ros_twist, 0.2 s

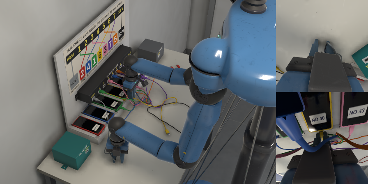R 552 -196 835, -1 0 -100, 0 -100 0, 11. L 431 176 797, 0 0 -100, 94 34 0, 26. Base. Camera -89 1055 2106, 33 -68 -66, -90 -44 1

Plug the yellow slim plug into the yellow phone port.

right_twist: {linear: {x: 0.022, y: -0.001, z: -0.003}, angular: {x: -0.02, y: -0.08, z: 0.00}}
right_gripper: {position: 0.000}
left_twist: {linear: {x: 0.000, y: 0.000, z: 0.000}, angular: {x: 0.00, y: 0.00, z: 0.00}}
left_gripper: {position: 0.026}
cmd_vel: {linear: {x: 0.002, y: 0.000}, angular: {z: 0.00}}
